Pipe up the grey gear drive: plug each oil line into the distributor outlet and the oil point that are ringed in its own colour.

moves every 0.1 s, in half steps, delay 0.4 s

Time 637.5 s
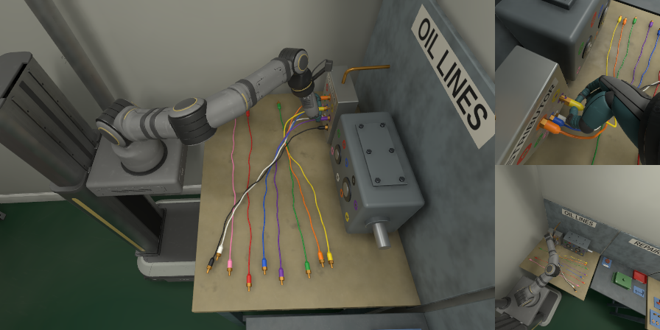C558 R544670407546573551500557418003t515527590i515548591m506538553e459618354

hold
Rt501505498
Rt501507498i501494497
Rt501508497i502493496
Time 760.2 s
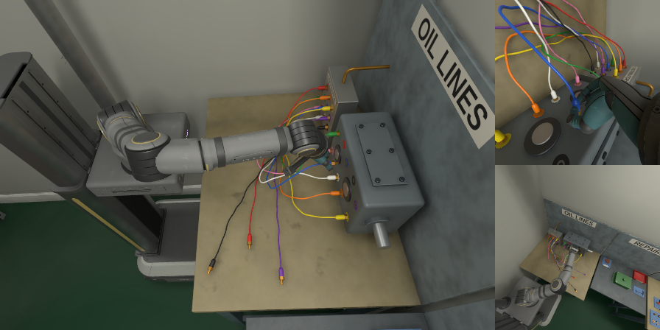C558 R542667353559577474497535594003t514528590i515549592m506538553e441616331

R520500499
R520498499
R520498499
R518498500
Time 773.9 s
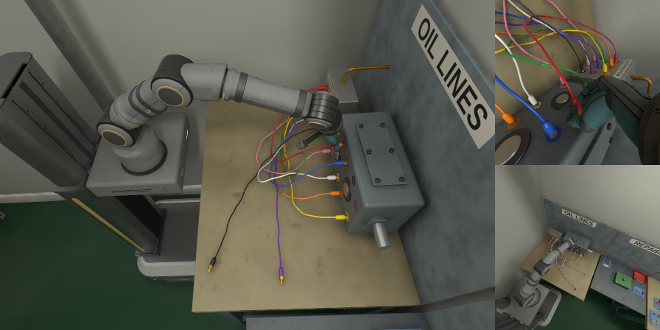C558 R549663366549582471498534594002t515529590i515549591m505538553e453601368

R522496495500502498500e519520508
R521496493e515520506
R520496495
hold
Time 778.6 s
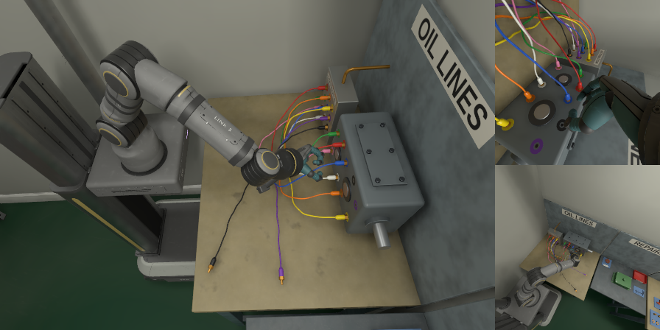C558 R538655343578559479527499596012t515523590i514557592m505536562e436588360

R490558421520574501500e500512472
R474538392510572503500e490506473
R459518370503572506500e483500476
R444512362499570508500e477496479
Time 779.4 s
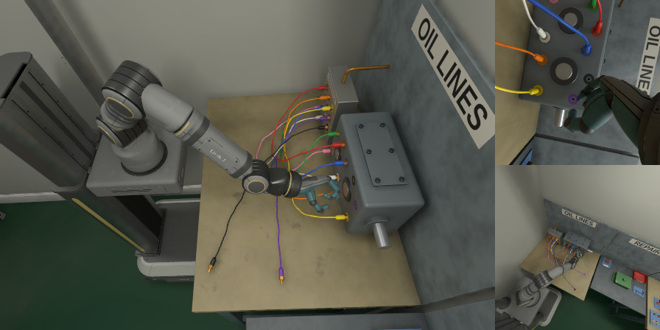C558 R539667321556558442580479556012t515523590i514557592m505536562e437592353

R424530441517538522500e476494487
R430528455517532520500e479494491
R436520460516528518500e479494493
R443512463514524514500e481494494
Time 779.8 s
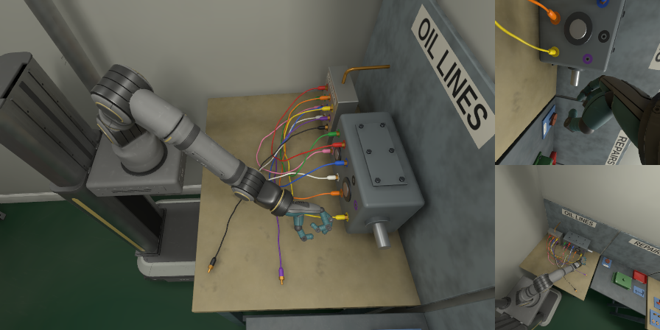C558 R527670303530564429595485528012t515523590i514557592m505536562e433591349

R449506464512520513500e481494496
R456500469509516509500e483494496
R464498474507512507500e486494498
R473498481507508505500e488494500
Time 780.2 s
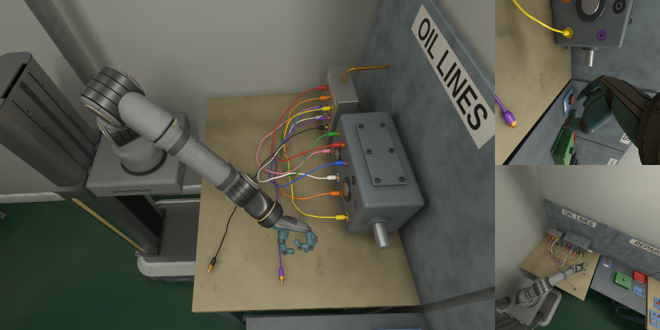C558 R516674295511572431599494510012t515523590i514557592m505536562e430590347

R480500486504506503500
R487500492
R493500495
hold
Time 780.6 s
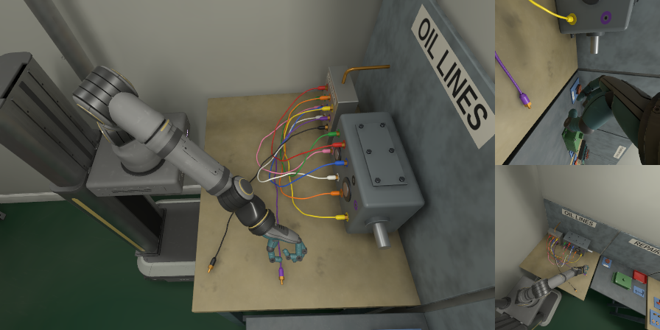C558 R508674290501576435600499501012t515523590i514557592m505536562e426589347

hold
hold
R502512500
R502528500
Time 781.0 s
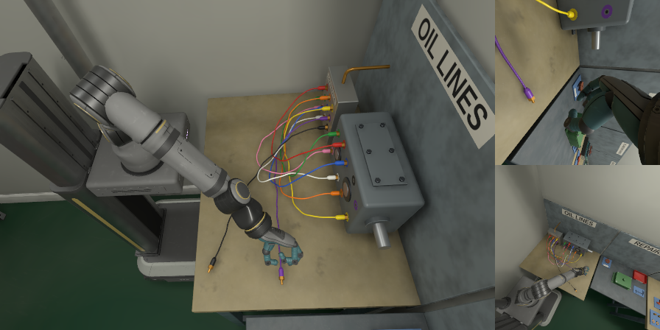C558 R506675289499576436600500499012t515523590i514557592m505536562e426589347

R502548500
R500562500
R500568502
R500568502e506542451
R502560500e504538457
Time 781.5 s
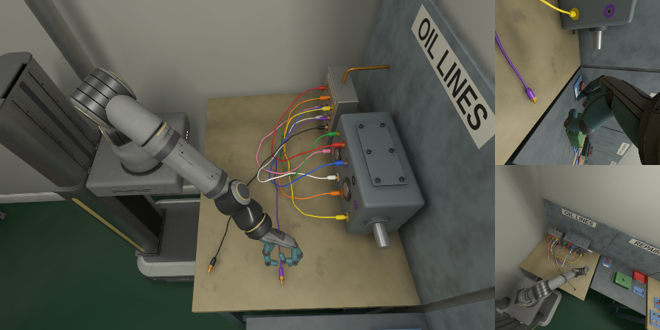C558 R506678289499576436600500499012t515523590i514557592m505536562e426591344

R502548500e504534465
R502530500
R500516500
hold
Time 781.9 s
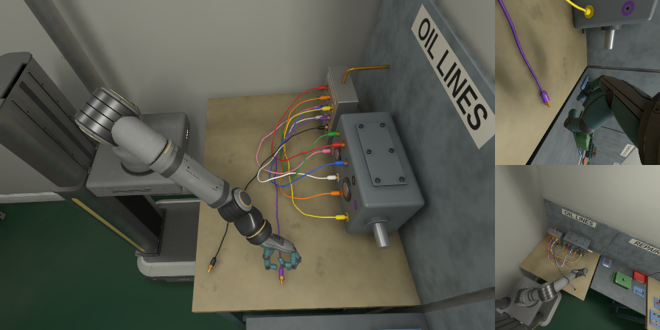C558 R506687289499576436600500499012t515523590i514557592m505536562e427595339

hold
hold
R502510502t500501501i500498500
R502520502t500503499i501496498m500500499
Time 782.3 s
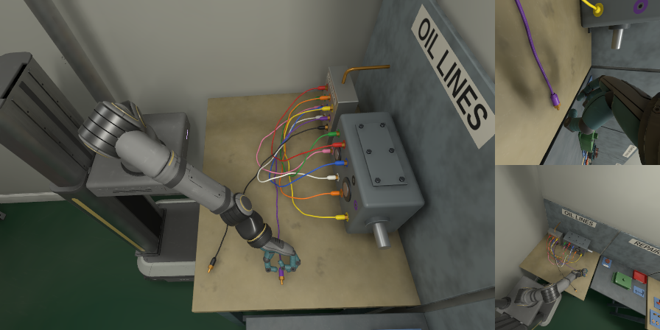C558 R506692289499576436600500499012t515523590i514557592m505536562e427599335

R502532502t500501500i500498500m500501500
R502538500t500504499i501496499m500500499
R502538500t500500501i500501501m500500501
R502532500
R500528500
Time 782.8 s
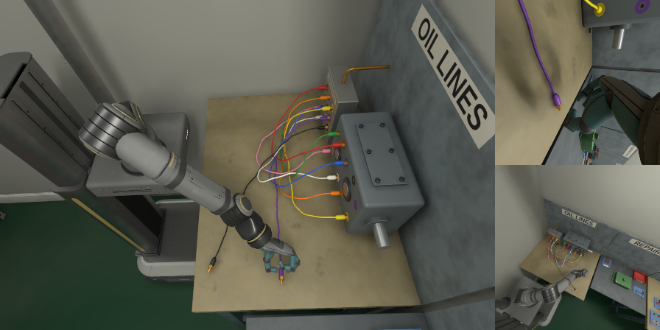C558 R506693289499576435600500499010t515523590i515555591m505536562e428600334

R500526500
R500522500
R500518500
R500512502
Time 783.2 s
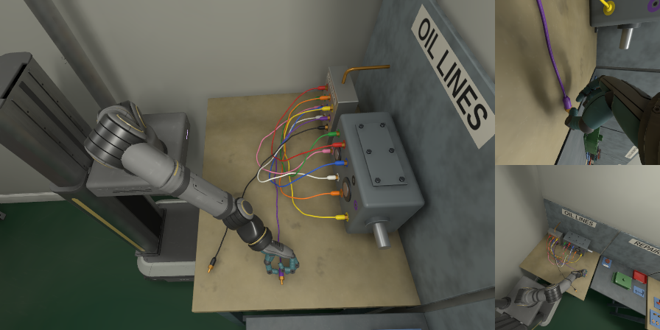C558 R507699289499576436600500499008t515525591i515554592m505537562e429604331

hold
hold
hold
Rt500504500i500495500
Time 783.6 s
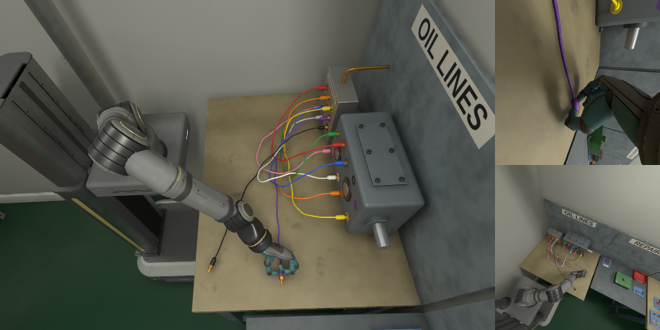C558 R507702289499576436600500499009t514524591i515555592m505537563e429607329

hold
hold
R500506500t501502500i501495500
Ri501495500
Rt501497500i501495500
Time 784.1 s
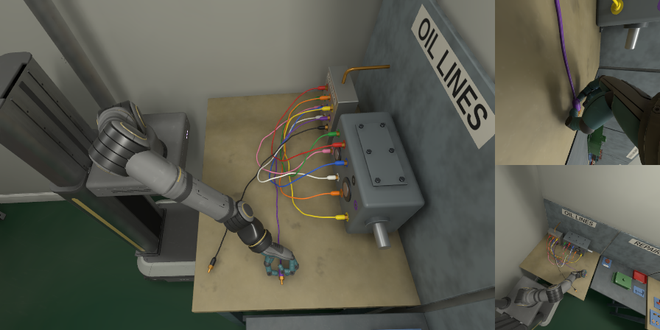C558 R507702289500576435600500499006t514527590i515553592m505537563e430607329

Rt501501498i501497498m500500499
Rt501506497i501493496m500500497
Rt501510495i502491495
Rm500500497
R498496500500498502500t501509496i502491496m500500497
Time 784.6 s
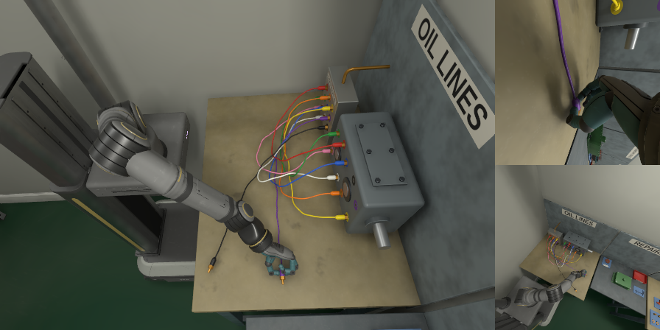C558 R507702289500576435600499499004t514527591i515551592m505537563e430607329

R498480502500496502500e491484507
R501458506499486506500t501509496m500500497e484468516
R507432509493470509500t501508497i500492496
R512416517490454513500t501505499i499495498m500500497
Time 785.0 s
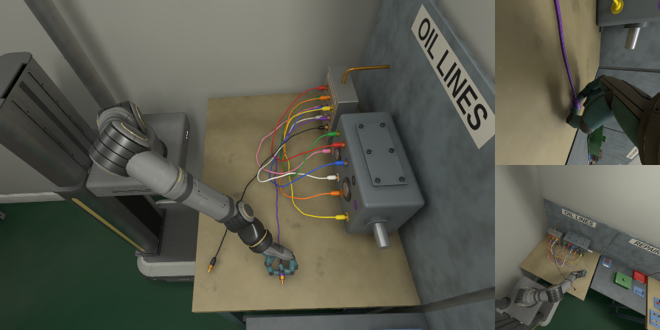C558 R507703289500576435600499499002t515528589i516550591m505537560e430607329

R517410522488442516500t501504499
R522408527488438518500i501496498m500500498
R525410533486436520500i501496498m500501498
R529412539486436520500t500505497i501495497
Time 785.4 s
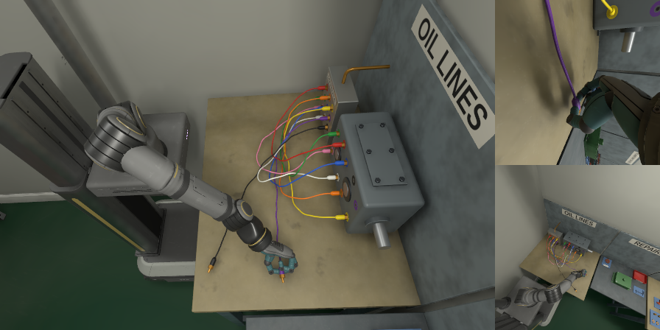C558 R507698290502576435600502505002t515528590i517549591m505537556e428603331

R532416544486434520500t500504498i500496498
R536420548486434520500
R539424553486434518500
R544432557486436518500t500505498i501495498
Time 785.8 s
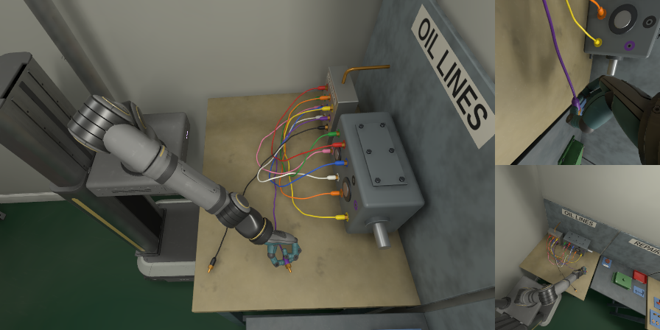C558 R511684293516572433593511535002t515528590i516549592m505537554e424595337

R549442564488436518500t500504498i501496498
R553456570488434520500t500505498i501495497e533508508
R558474573486434520500t501504499i501496498
R562492573486434520500t501505498i501495497
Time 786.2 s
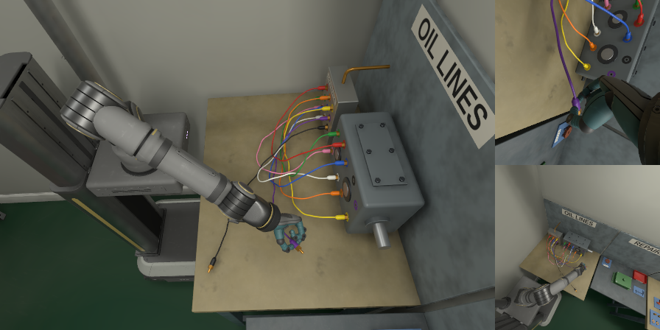C558 R517670302534570437571526566003t515528590i515549592m505538553e422591341

R569508568486434518500i501495498
R572520557488436518500i501494497
R574528543488440516500t500507497i501493497
R568530529490452513500t500508496i501492496
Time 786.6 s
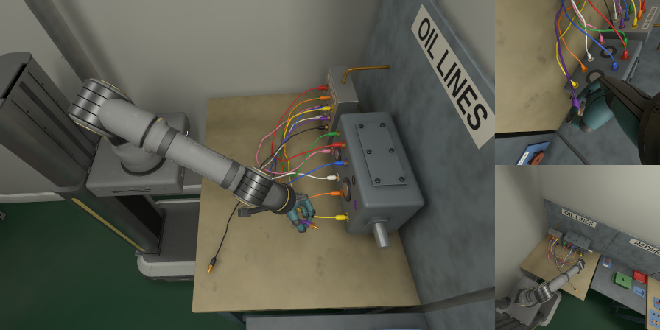C558 R526663312547570446541537584003t515528590i515549591m505538553e428593342

R557528517493468509500t501509496i502491495
R541522509t501510495i502490494
Rt501507497i501493496
Rt500504499i500496498
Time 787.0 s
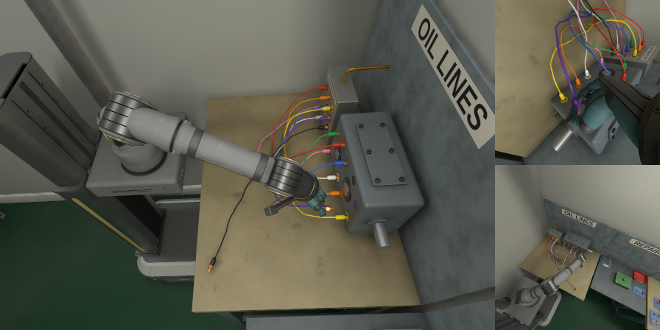C558 R536665321556571458511544589003t515528590i515549592m505538553e436600340

Rt500504498
hold
hold
R512498500
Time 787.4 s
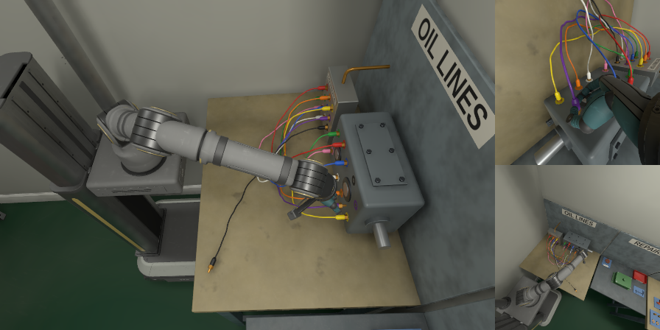C558 R543669323559572464497547588003t515528590i515549592m505538553e445609340

R522496499
R526496501
R524498501
R518498502
